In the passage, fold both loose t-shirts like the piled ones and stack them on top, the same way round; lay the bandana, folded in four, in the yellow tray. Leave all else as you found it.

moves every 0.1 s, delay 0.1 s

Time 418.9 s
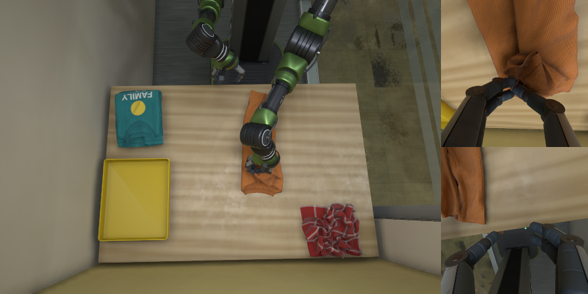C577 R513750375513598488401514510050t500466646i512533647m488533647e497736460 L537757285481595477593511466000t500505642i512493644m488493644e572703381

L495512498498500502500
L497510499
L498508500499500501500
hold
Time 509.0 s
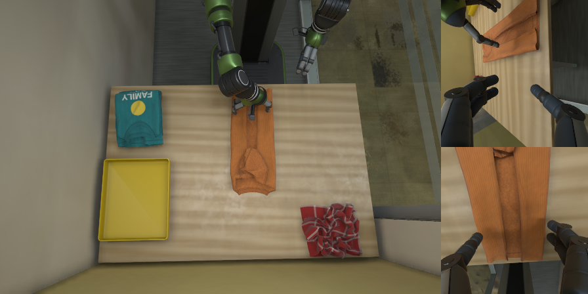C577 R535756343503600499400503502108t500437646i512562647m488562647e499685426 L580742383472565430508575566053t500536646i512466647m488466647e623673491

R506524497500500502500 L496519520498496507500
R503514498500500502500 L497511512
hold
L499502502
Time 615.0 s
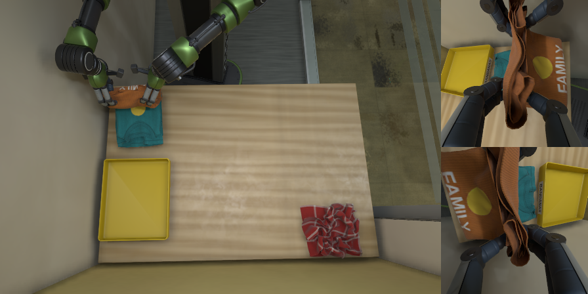C577 R410729343507593464507463407003t500491642i512510645m488511645e418666432 L439730345450580466494536593001t500508642i512491645m488489646e529666407

R500517487506500500500 L500516487506500500500
R500517488506500500500 L500517488506499500500
R501517488506500501500 L500517488506500500500
R501518489506500501500 L501518489506500500500
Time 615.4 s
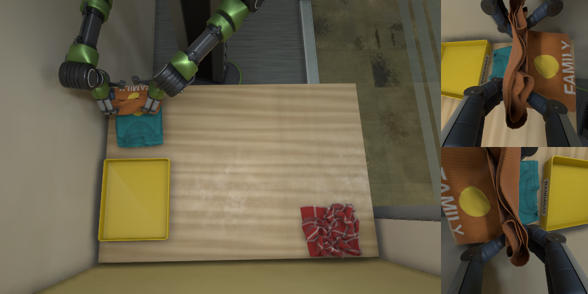C577 R410735337507596472507471404003t500491642i512510644m488511645e417665420 L439736340450582472493528596001t500508643i512491645m488489645e523666400

R501519489506500500500 L501517489506500501500
R500519490506500500500 L501517490506500500500
R500519490506500500500 L501517490506500500500
R500519491506500501500 L500517490507500500500
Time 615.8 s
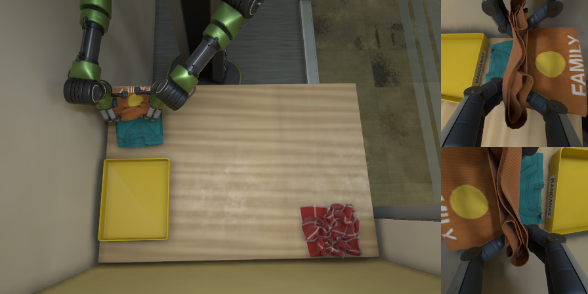C577 R410741334507597478507478403003t500491642i512510644m488511645e416664413 L439742336450584478493522597001t500509643i512491645m488489645e519665396

R500519491506500501500 L500518491507500501500
R500518492507500501500 L500517492506500501500
R501516493506500500500 L501515493506500500500
R501512494505500500500 L501512495505500500500
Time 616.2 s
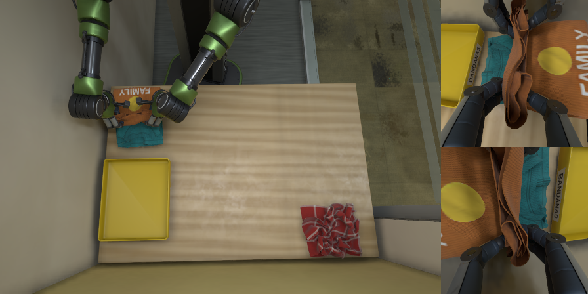C577 R410749330505599487507487401003t500490642i512510644m488511645e415661399 L439749332449585486493513599001t500509643i512491645m488489645e514663386

R501509497504500500500 L501509497504500500500
R500505499 L500506499
L500503500
hold
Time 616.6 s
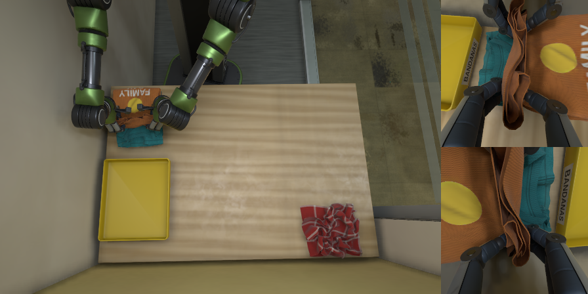C577 R410751329506599492507491401003t500490642i512510644m488511645e415659395 L439751331449585490493508599001t500509643i512491645m488489645e512662383

hold
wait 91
R500501500
L501501499t500485493i500511495m500514494
R500500499i500487495 L501500499t500487494i500510496m500513495
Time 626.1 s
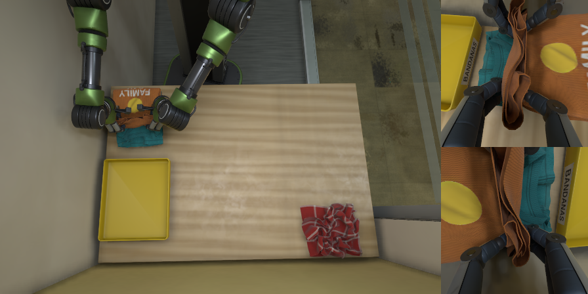C577 R410751329506600492507491401003t500490642i512510644m488511645e415659394 L439751331449585490493508599001t500508643i512491645m488489645e512662382

R500500498t500512495i500491497m500489496 L501500498t500488495i500509497m500512496
R500499497t500509497i500493498m500492497 L501499497t500495499i500504499m500506498
Rt500508497i500494498m500493498 L501499497t500505502i500496501m500497500
R500499498t500502499i500499499m500498499 L501499497t500508502i500493501m500495500
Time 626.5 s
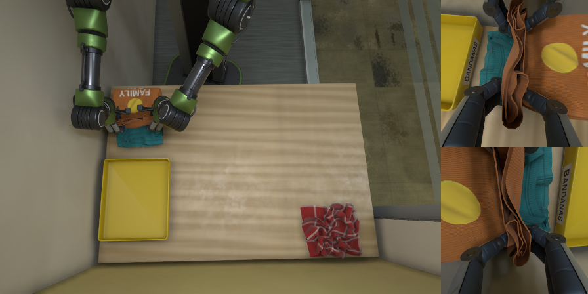C577 R410751328506600492507491401003t500490643i512510645m488511645e415659394 L440751330449585490493508599002t500509643i512490645m488489646e511662382

R501499498t500493502i500506501m500505501 L501499497t500512502i500490501m500492500
R501499497t500490502i500508501m500507501 L501499497t500511502m500493501
R501499497t500487502i500511501m500510501 L501499497t500509500i500494500m500494500
R500499497t500489502i500507501 L500499497499499500500t500504500
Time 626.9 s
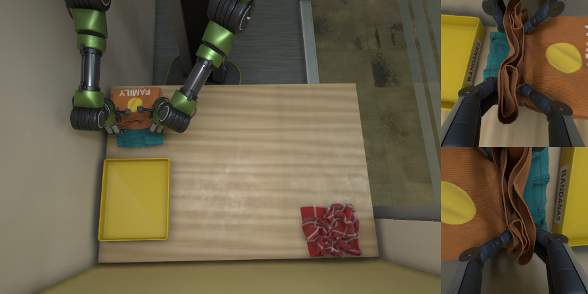C577 R410750327506600492507491401013t500485644i512515646m488515646e415659393 L440751329449585490493508599021t500520646i512481647m488482646e511662381

R500498497t500493501i500506500m500506500 L500499497t500503500i500496500m500495500
R500498497499500500500t500497500 L500499497
R500498498t500496500i500505500m500505500 L501499498499500500500t500504500i500495500m500495500
R501498498498500500500t500497500 L501498498498500500500
